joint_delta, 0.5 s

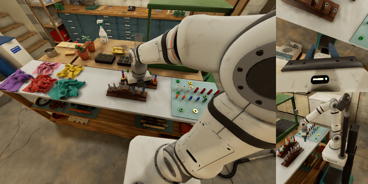R joints -33 0 124 1 56 12, 366 199 251, -1 1 -100, 36 -93 -1, 46. Torso joints 562. Base. Camera -1 159 707, 62 7 -79, 11 -99 0

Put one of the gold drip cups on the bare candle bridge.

R697491571494438182500 B500500500
